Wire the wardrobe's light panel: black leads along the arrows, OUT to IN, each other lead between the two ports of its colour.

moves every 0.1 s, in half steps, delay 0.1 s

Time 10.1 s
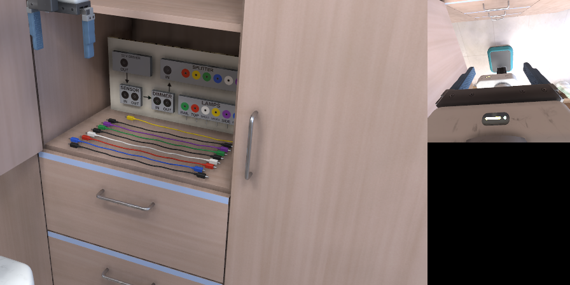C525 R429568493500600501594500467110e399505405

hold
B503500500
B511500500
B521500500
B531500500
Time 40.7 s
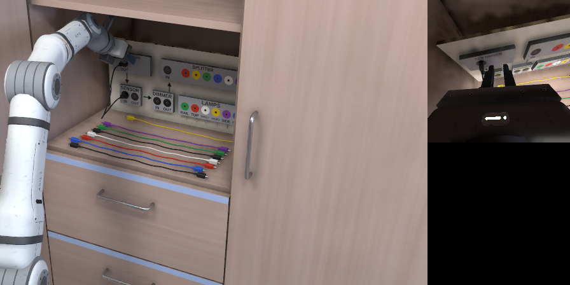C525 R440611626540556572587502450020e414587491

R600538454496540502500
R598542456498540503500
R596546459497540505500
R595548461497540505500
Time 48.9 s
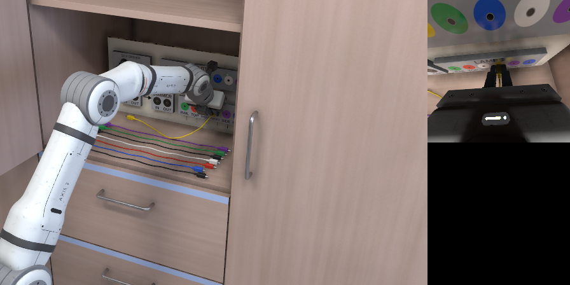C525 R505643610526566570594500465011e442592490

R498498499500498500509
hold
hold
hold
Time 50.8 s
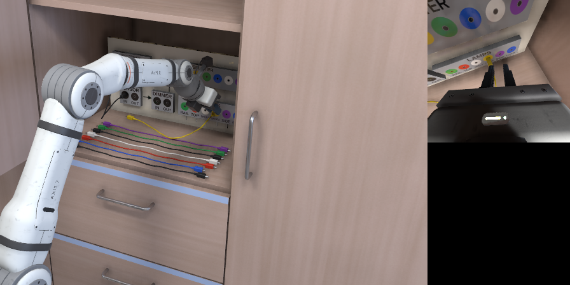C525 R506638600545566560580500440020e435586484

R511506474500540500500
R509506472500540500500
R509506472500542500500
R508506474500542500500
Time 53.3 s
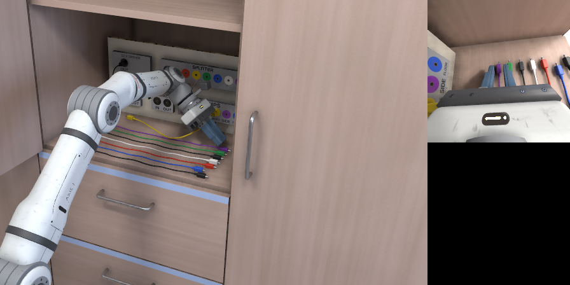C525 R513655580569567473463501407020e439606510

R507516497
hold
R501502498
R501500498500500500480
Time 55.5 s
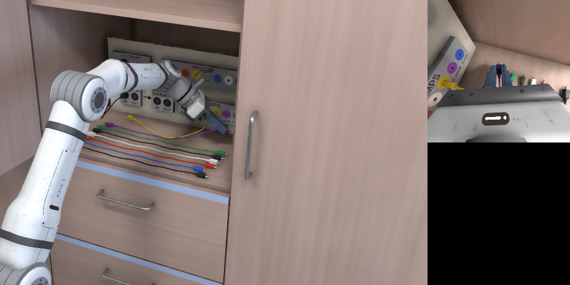C525 R514645583574567506508501400011e435593496

R493484514500460500500
R491486516500460500500
R493486517500460500500
R493488517500460500500
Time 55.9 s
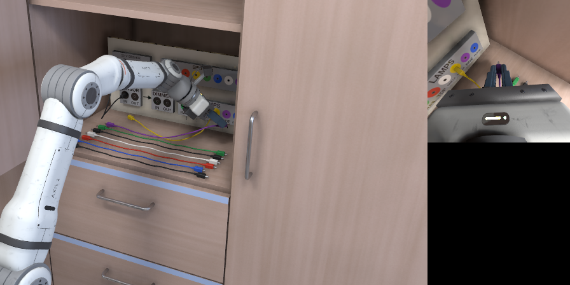C525 R513642587569567527537500407011e434588488

R491490516502460501500
R491492516502460501500
R494492515500460500500
R495498518500460500500
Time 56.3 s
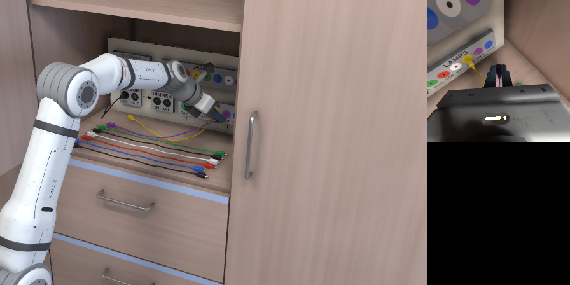C525 R511640590558566547562501422011e434585483

R496502517500460500500
R497504518500460500500
R500506517500460500500
R504510522500460500500
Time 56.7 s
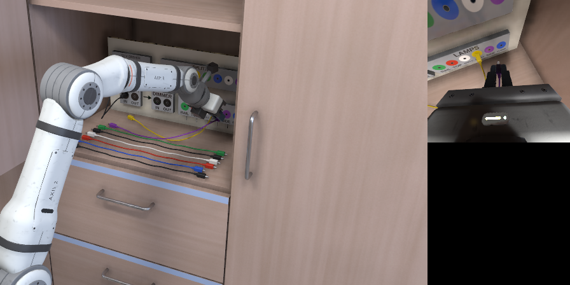C525 R510640594543567561582500443011e436585480

R505512525500464500500
R507510529500472500500
R508506530500480500500
R509504526
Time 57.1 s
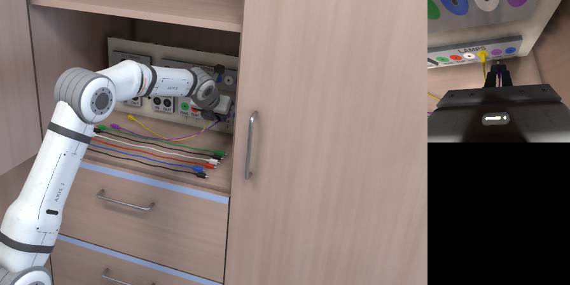C525 R511642599528567569593500463011e442588483

R506502519501496498500
hold
R501498503
hold
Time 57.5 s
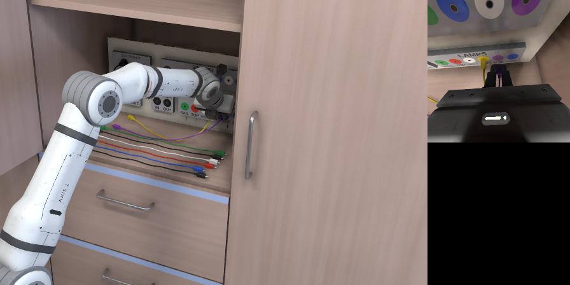C525 R513643603526566570594499466011e445591487

hold
R501500506499500502500
R503500509
R504502515
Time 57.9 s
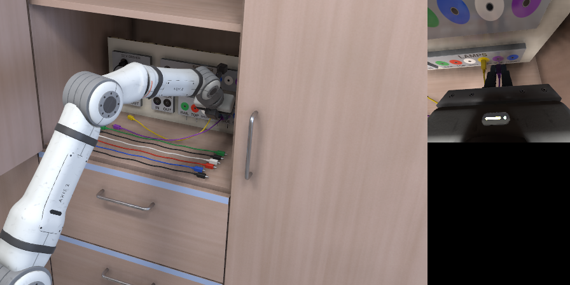C525 R513643604525567570594500466011e445591487

R506500516
R506502516502500501500
R506502516
R506502516
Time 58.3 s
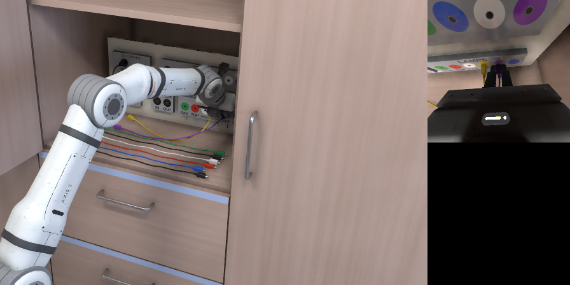C525 R513643606525567570594500466011e446593490

R505502513501500498500
hold
hold
hold
R501500506
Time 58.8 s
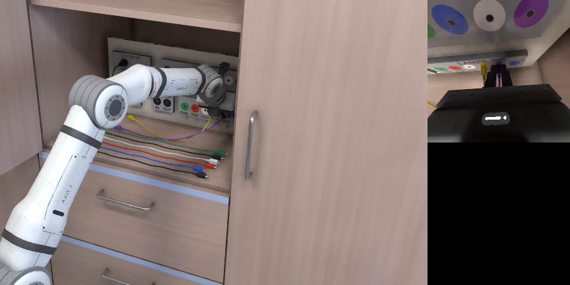C525 R514643607525567570594500466011e447594491

R500500500500500500500
R498498499
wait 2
R498498499500500500510
R498498499500500500509
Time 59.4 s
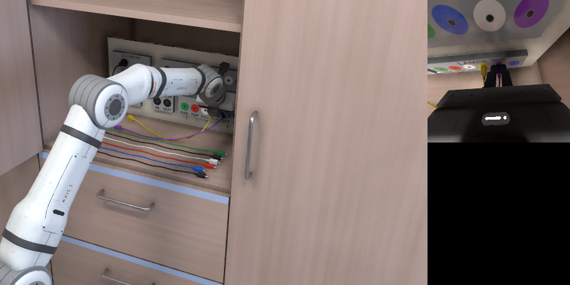C525 R514643607525567570594500466011e447594490

hold
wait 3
R501500498
hold
hold
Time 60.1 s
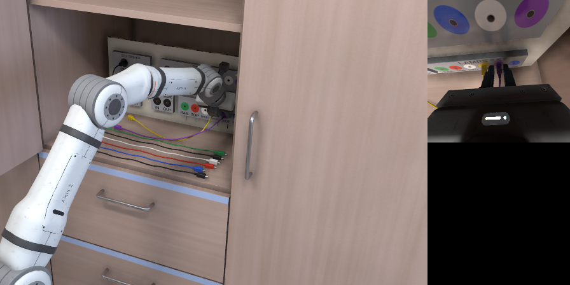C525 R514643607525567570594500466020e446593490

R500500500
hold
R498496499
R498492496
R495484489
R495474482
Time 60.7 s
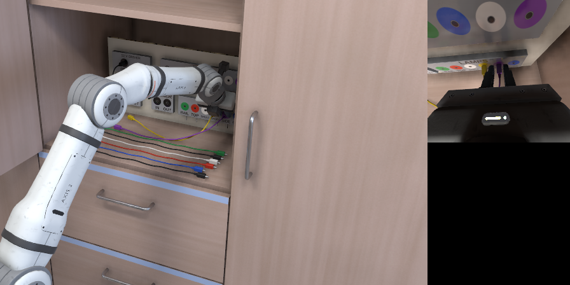C525 R513642606525567570594500466020e446593490

R493470475500506500500
R492476473500512500500
R491488474500520500500
R494498474500530500500
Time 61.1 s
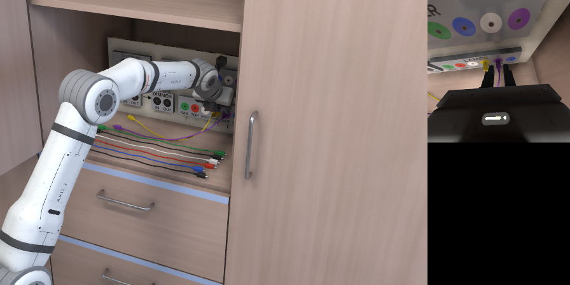C525 R512637601529567568592500461020e443590486

R495506472500538500500
R495510472500540500500
R497510473500540500500
R497510473500540500500
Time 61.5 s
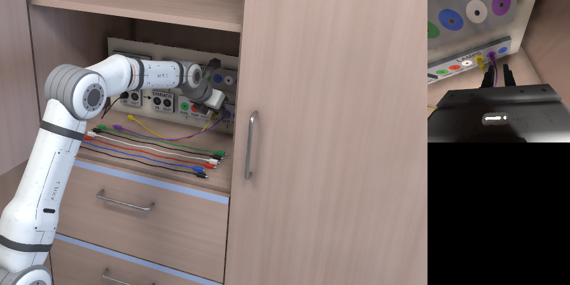C525 R511638595546567558578501438020e438586482

R496508471500542500500
R496506471500542500500
R497510473500540500500
R498512472500540500500
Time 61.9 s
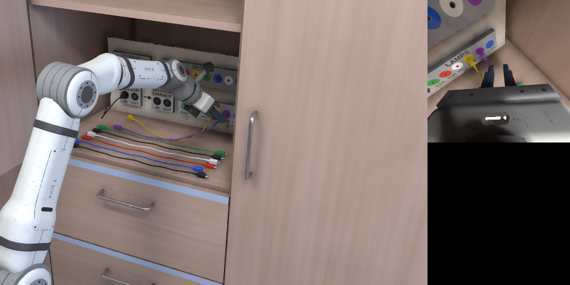C525 R510640589561567542557501418020e434585483

R497512473500542500500
R495510472498542499500
R497512473498540499500
R497514473500540500500
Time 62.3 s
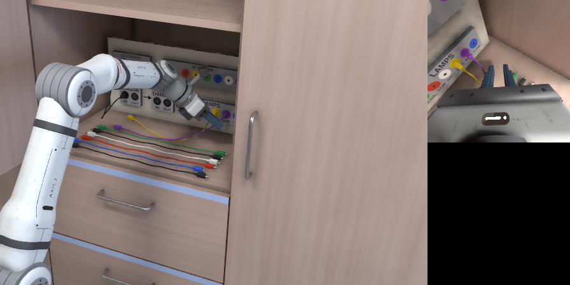C525 R510643584571567522530500405020e432587486

R497514476500540500500
R496516478500540500500
R498518479500540500500
R496520481500540500500
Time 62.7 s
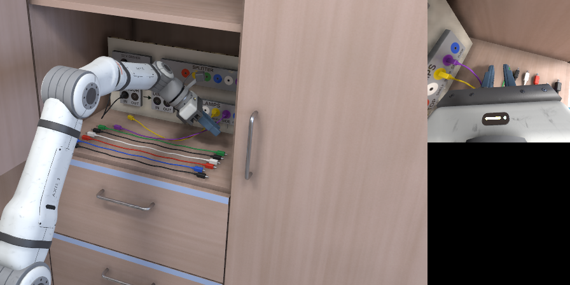C525 R509646579574567501501501400020e432590492

R496522485498540499500
R497522486498538499500
R498520489500532500500
R498512492500522500500
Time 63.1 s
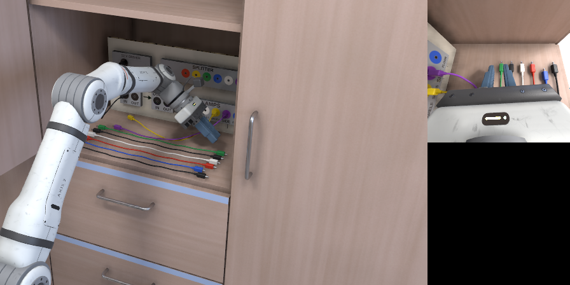C525 R508651575572567480473501404020e434596500

R501506496500512500500
hold
hold
hold
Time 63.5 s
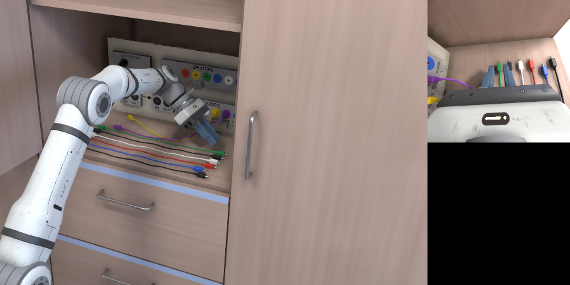C525 R508652575570567475465501406020e436599503

R505508496
R511518495
R515528493
R515532493
R511526495501500498500
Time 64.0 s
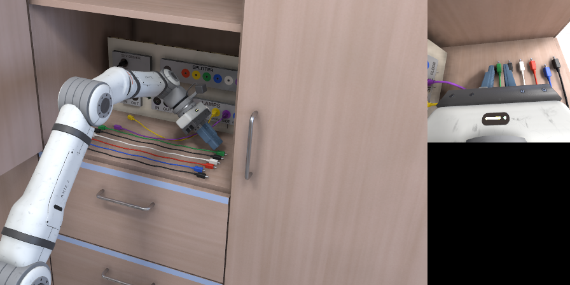C525 R510655574570567475465501406020e436599504

R507516497
R503506499
hold
R500500500500500500480
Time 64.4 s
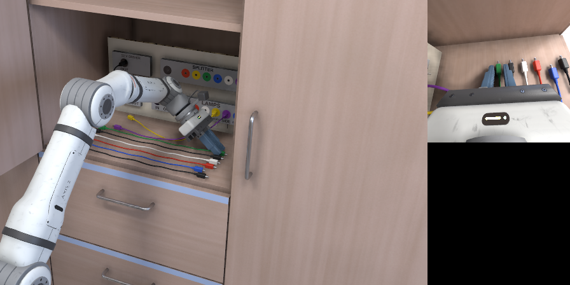C525 R512659573570566475465501406020e437600504

hold
hold
hold
hold
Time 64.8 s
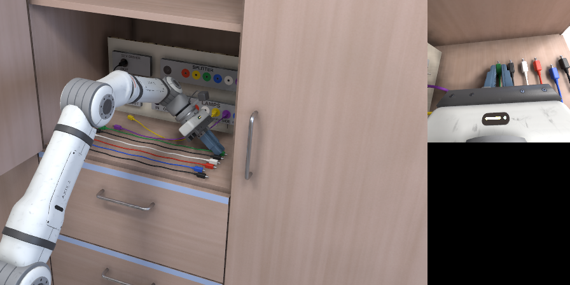C525 R512659573570566475465501406011e437600504

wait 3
R497490501
R496482502500498500500
R492472504500490500500
R486466510500482500500
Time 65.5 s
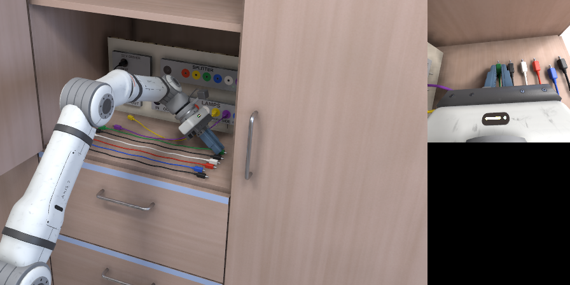C525 R512658573571566475466501406011e437600503

R475460515500474500500
R469464520500466500500
R468468522500462500500
R467474526500460500500
